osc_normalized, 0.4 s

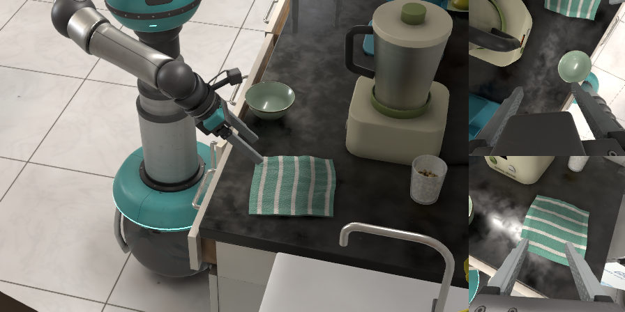R 552 104 92, 12 62 -77, 99 -11 7, 60. L 363 288 236, 0 0 -100, 0 -100 0, 80. Camera 1689 -198 1130, -72 17 -67, 24 97 -2

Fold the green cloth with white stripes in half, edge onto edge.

[0.108, 0.078, -0.106, 0.114, 0.079, -0.267, -0.50, 0.000, 0.000, 0.000, 0.000, 0.000, 0.000, -1.00]
